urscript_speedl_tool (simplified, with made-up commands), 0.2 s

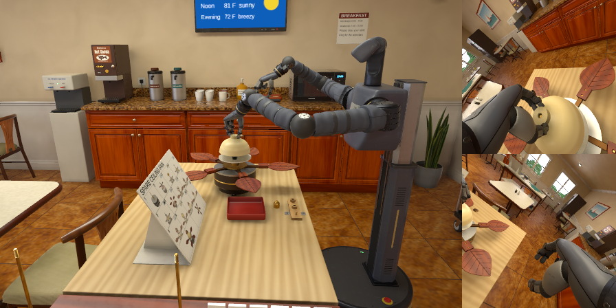R 182 263 1846, -17 99 2, -98 -17 7, 41, tips 15 19 125, 24 75 125, 6 75 125, -10 40 66, -22 39 60. L 15 402 1489, 0 100 2, 71 2 -71, 30, tips 14 -23 124, 23 -68 125, 5 -69 125, -10 -43 56, -22 -42 51. Base. Camera 1437, 0 32 95, 100 1 0

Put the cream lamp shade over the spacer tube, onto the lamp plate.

right: speedl(in_tool([0.000, 0.000, 0.000, 0.00, 0.00, 0.00]), a=5)
right: rq_move(146)
right: set_thumb([0.000, 0.000, 0.000])
right: set_index([0.000, 0.000, 0.000])
right: set_middle([0.000, 0.000, 0.000])
right: set_ring([0.000, 0.000, 0.000])
right: set_little([0.000, 0.000, 0.000])
left: speedl(in_tool([0.000, 0.001, 0.078, 0.00, 0.00, 0.00]), a=5)
left: rq_move(214)
left: set_thumb([0.000, 0.000, 0.000])
left: set_index([0.000, 0.000, 0.000])
left: set_middle([0.000, 0.000, 0.000])
left: set_ring([0.000, 0.000, 0.000])
left: set_little([0.000, 0.000, 0.000])
set_base([0.000, 0.000, 0.00])
